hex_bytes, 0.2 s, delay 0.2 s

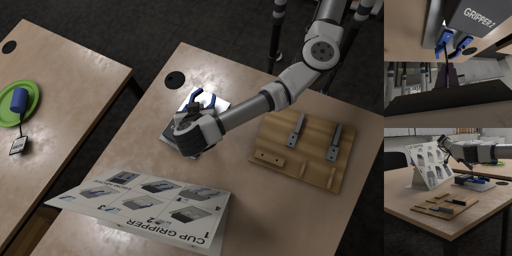R -123 691 357, -2 70 71, -100 1 -4, 5. Camera 821, -19 90 38, 98 21 0

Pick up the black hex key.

8018047FB801800801B18
